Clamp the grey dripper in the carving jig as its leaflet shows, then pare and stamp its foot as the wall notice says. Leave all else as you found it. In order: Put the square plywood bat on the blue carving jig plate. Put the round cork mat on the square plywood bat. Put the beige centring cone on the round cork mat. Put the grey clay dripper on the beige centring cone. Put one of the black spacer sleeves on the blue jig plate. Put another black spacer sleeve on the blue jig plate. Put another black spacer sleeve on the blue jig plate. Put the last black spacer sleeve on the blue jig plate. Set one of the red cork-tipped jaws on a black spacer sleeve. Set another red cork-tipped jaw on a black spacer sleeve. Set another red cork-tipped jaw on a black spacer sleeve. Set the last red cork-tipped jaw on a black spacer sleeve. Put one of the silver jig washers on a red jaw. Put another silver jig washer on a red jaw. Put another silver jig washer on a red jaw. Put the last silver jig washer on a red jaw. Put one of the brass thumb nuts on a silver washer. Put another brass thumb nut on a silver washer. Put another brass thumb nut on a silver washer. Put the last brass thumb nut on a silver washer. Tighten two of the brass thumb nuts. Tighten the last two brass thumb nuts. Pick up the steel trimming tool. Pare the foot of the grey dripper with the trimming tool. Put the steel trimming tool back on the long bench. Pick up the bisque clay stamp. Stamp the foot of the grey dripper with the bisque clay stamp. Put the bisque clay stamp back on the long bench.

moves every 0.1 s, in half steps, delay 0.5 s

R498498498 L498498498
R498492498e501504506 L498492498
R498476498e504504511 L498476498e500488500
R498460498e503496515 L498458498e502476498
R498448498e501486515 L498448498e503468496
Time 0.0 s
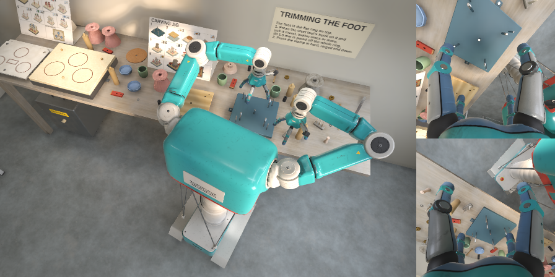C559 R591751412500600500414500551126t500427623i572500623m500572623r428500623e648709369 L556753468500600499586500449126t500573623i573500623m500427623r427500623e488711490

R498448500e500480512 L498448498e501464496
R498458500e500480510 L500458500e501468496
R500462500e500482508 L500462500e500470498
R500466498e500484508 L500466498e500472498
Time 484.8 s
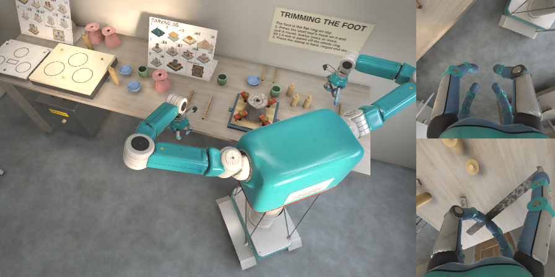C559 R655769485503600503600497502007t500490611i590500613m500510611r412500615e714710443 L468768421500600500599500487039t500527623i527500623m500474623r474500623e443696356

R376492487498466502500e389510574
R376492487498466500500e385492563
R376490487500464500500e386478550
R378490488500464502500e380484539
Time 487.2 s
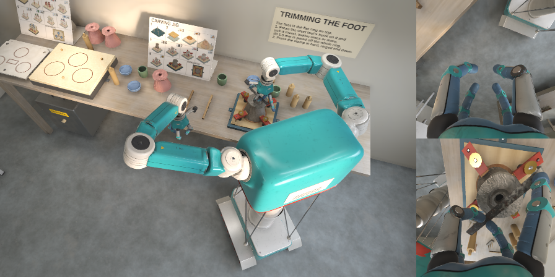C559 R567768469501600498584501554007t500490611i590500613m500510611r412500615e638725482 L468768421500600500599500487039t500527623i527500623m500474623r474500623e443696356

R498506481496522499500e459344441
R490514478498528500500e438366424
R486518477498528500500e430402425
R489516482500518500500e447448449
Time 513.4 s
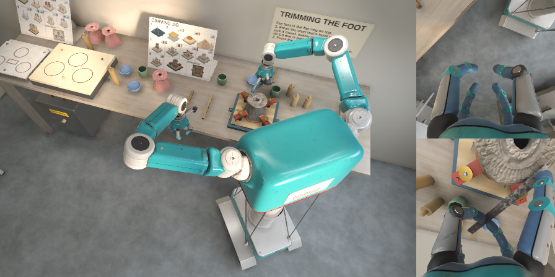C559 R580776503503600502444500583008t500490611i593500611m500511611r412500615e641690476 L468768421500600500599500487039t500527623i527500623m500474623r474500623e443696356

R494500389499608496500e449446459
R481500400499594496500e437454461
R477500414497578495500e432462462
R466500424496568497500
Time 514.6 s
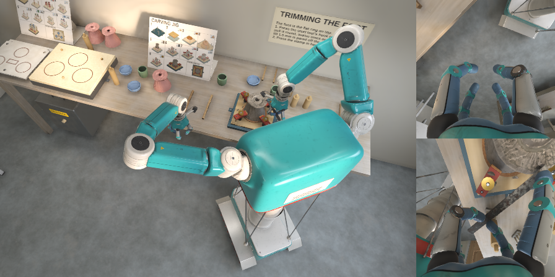C559 R583775450501600496596500526008t500490611i592500612m500511611r412500615e625663453 L468768421500600500599500487039t500527623i527500623m500474623r474500623e443696356

R500498498
R493498503
R459496522
R424496544
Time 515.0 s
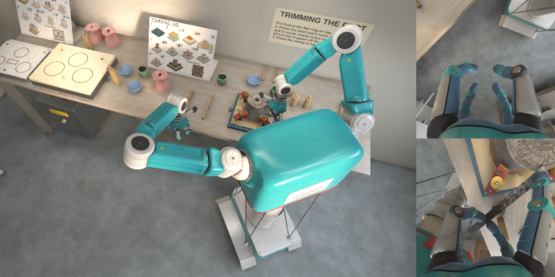C559 R581773447502600495597500524008t500490611i591500613m500511611r412500615e626662452 L468768421500600500599500487039t500527623i527500623m500474623r474500623e443696356

R417500547
R431504537502500500500
R460508514
R484510497
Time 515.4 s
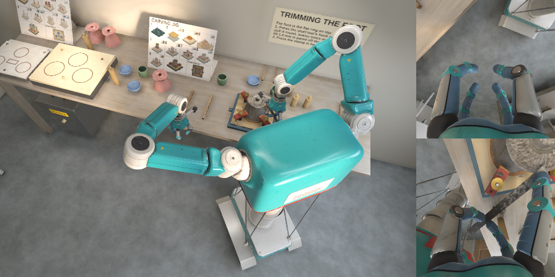C559 R577772449502600495597500525008t500490611i591500613m500511611r412500615e624664453 L468768421500600500599500487039t500527623i527500623m500474623r474500623e443696356

R497510485500496502500
R506510481500488502500
R528506481500468500500
R550504484498448500500e529494510
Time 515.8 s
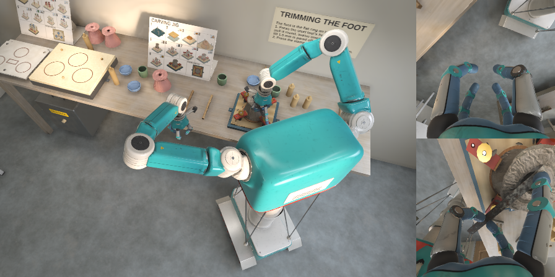C559 R563773457502600495597500524008t500490611i591500613m500511611r412500615e618670457 L468768421500600500599500487039t500527623i527500623m500474623r474500623e443696356

R563502490498436500500e544496517
R569502502498430498500e556504528
R576502526496414497500e576516540
R582500549496398497500
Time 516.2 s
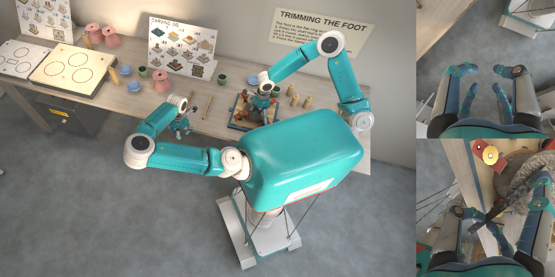C559 R563775454501600496595500531008t500490612i592500612m500511611r412500615e615672457 L468768421500600500599500487039t500527623i527500623m500474623r474500623e443696356

R576500568498390498500
R561502582498390498500e586542540
R540502594499388496500e565546533
R521500600501388496500e545548529
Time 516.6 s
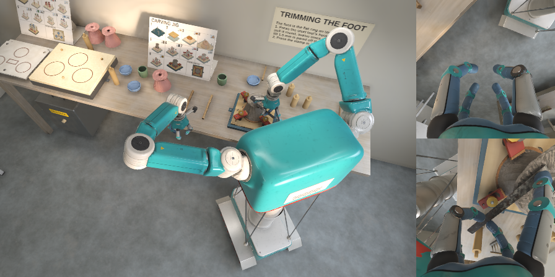C559 R578775456503600498564500577008t500490611i592500612m500511611r412500615e628671461 L468768421500600500599500487039t500527623i527500623m500474623r474500623e443696356

R500502602501388496500e521550529
R481502602503388496500e498550528
R461502594503388496500e474550525
R444502585503390496500e456552524
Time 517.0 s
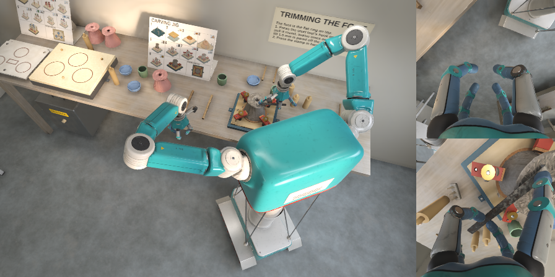C559 R590775473503600501489500599008t500490611i592500612m500511611r412500615e647679470 L468768421500600500599500487039t500527623i527500623m500474623r474500623e443696356

R427502571502390498500e439554520
R413500556504388499500e426550514
R403500536504388499500e417548506
R399500516504388499500e415544497
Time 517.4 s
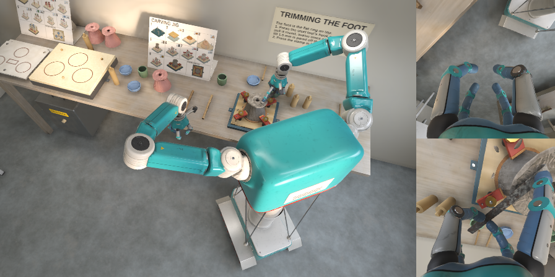C559 R588775492502600503427499568008t500490611i592500612m500511611r412500615e650687474 L468768421500600500599500487039t500527623i527500623m500474623r474500623e443696356

R397500494504388501500e416542491
R401500474504388501500e422534484
R409500453506390501500e432526482
R419500437504390503500e443516480
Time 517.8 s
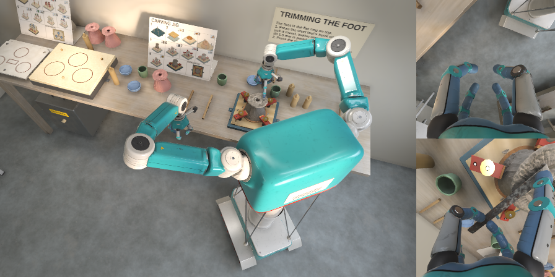C559 R571776505499600503400499494008t500490611i592500612m500511611r412500615e638697478 L468768421500600500599500487039t500527623i527500623m500474623r474500623e443696356

R434500421502388502500e456510483
R451500409502388502500e474506489
R470500398501388504500e493496494
R488498398501392504500
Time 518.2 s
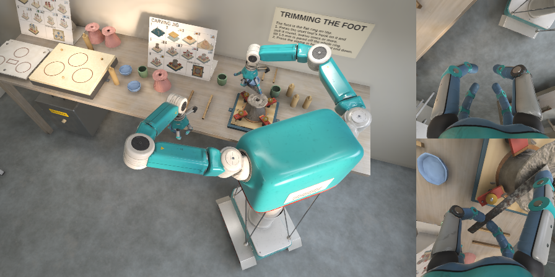C559 R548776500497600502443500418008t500490611i592500612m500511611r412500615e617707475 L468768421500600500599500487039t500527623i527500623m500474623r474500623e443696356

R500500408499406504500
R508500420499422504500
R519500426500432502500e513492505
R526500430498438502500
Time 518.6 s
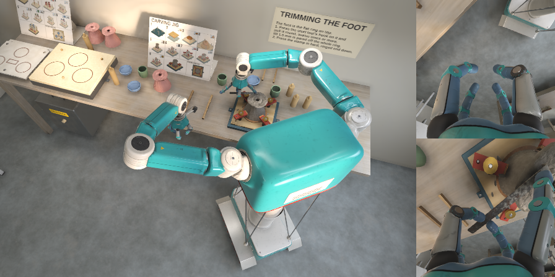C559 R537776482497600499520499402008t500490611i592500611m500511611r412500615e610708472 L468768421500600500599500487039t500527623i527500623m500474623r474500623e443696356

R523494446498458502500
R516488462498478502500
R509484477
R505482487
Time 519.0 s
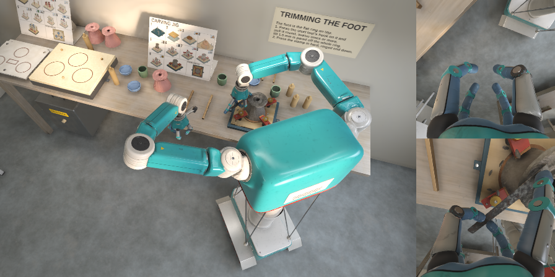C559 R538776466497600498568500427008t500490611i592500611m500511611r412500615e611708473 L468768421500600500599500487039t500527623i527500623m500474623r474500623e443696356

R504486493
hold
hold
hold
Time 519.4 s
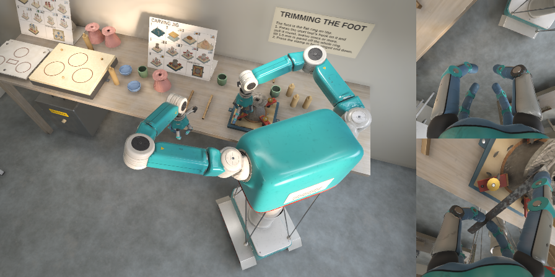C559 R542774456498600496585500447008t500490611i591500613m500511611r412500615e613706473 L468768421500600500599500487039t500527623i527500623m500474623r474500623e443696356

R538496506
R575494511e569486524
R584498511e575486523
R566504507498500500500e558494516
R537510497
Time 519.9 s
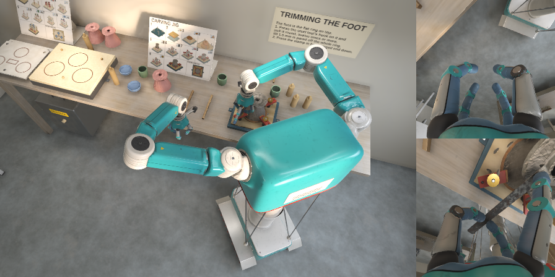C559 R543773455497600496585500447008t500490611i591500613m500511611r412500615e614705473 L468768421500600500599500487039t500527623i527500623m500474623r474500623e443696356

R512510490
R497510485500504500500
R489510484500512500500
R471506490500532500500t500502498i497500502m500493494
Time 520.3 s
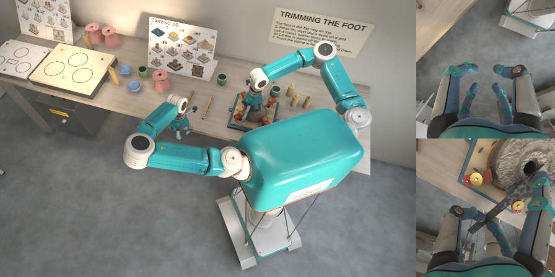C559 R555772457497600496585501447008t500490611i591500613m500511611r412500615e625702477 L469768421500600500599500487039t500527623i527500623m500474623r474500623e443696356

R451502500500552500500
R440502512498562500500
R438502526498568502500e454506485
R437500551499584504500e456502483
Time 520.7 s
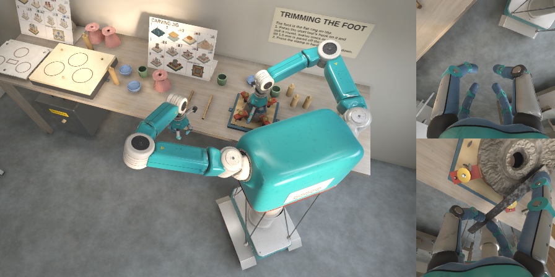C559 R559775456497600495584500446008t500490611i591500613m500511611r412500615e628703478 L468768421500600500599500487039t500527623i527500623m500474623r474500623e443696356

R438500573499602504500t500503499i497500502m500493495e460506484
R451502590499610504500e468512487
R470500600499612504500e475516493
R493500605499612504500i498500502e492516500
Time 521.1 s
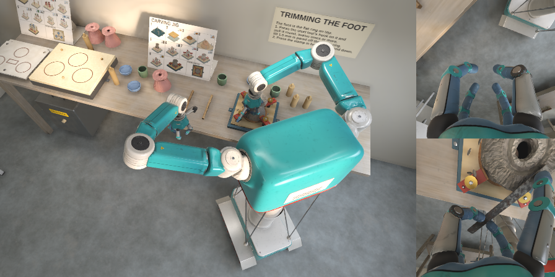C559 R550776456497600498563500422008t500489611i592500612m500511611r412500615e620704476 L468768421500600500599500487039t500527623i527500623m500474623r474500623e443696356

R512500604501610504500e503512505
R535500599502610502500e516504509
R553500590502612502500e530496514
R570500577504612503500i496500503e547486518
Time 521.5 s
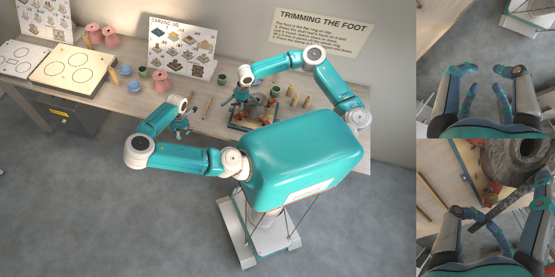C559 R538776473496600501489500401008t500489611i592500611m500511611r412500615e610705471 L468768421500600500599500487039t500527623i527500623m500474623r474500623e443696356

R585500562504612503500e561482522
R596502542504612503500e571472520
R603502525502612500500e576466515
R607502503502610500500e582456508
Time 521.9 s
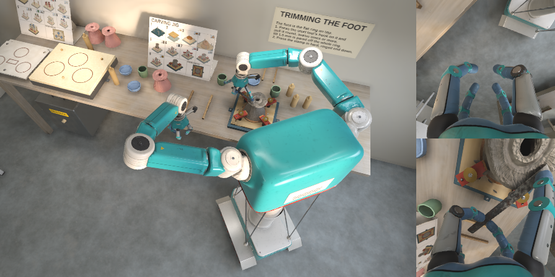C559 R541776492498600503427500431008t500489612i593500611m500511611r412500615e610706472 L468768421500600500599500487039t500527623i527500623m500474623r474500623e443696356

R606500483504612499500e584452501
R600500459502612498500e575446491
R591502441502612498500e565444482
R577502424501612496500e549444477
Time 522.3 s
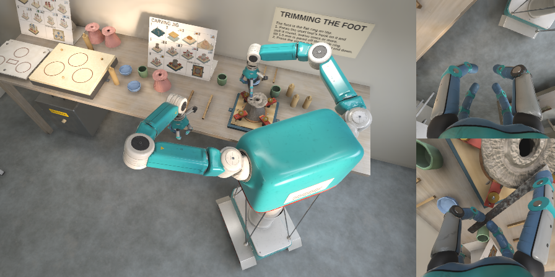C559 R560776506501600504401500516008t500490611i593500611m500511611r412500615e626701477 L468768421500600500599500487039t500527623i527500623m500474623r474500623e443696356

R561500410501612496500e532442472
R542500402501612496500e510442469
R523500396499612496500e488444467
R501500394499612496500e462448464
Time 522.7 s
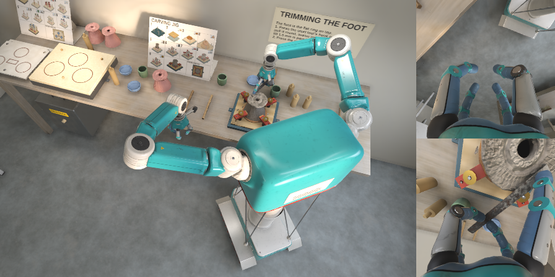C559 R579775502503600502435500576008t500489612i592500611m500511611r412500615e639693476 L468768421500600500599500487039t500527623i527500623m500474623r474500623e443696356

R484500397499608496500e440450461
R475500411499592496500e434458462
R472500427496576497500e434468464
R464500438496568497500e434478464
